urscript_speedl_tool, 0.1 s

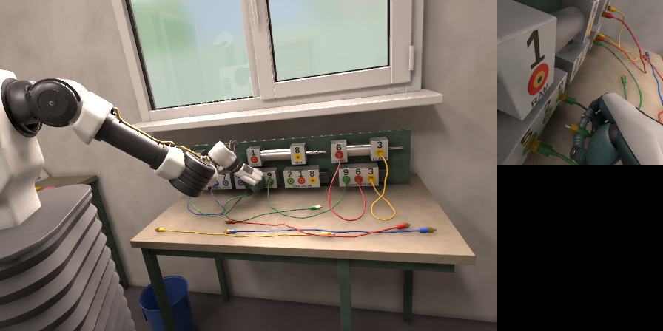R -32 441 1079, 2 93 35, 95 9 -29, 1, tips 18 35 106, 19 56 108, 6 46 61, -10 44 55, -22 43 50. Base. Camera 478, -4 29 96, 99 14 0

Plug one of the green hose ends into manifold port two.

speedl(in_tool([-0.005, 0.002, -0.004, 0.00, 0.00, 0.00]), a=5)
rq_move(254)
set_thumb([0.000, 0.000, 0.000])
set_index([0.000, 0.000, 0.000])
set_middle([0.000, 0.000, 0.000])
set_ring([0.000, 0.000, 0.000])
set_little([0.000, 0.000, 0.000])
set_base([0.000, 0.000, 0.00])
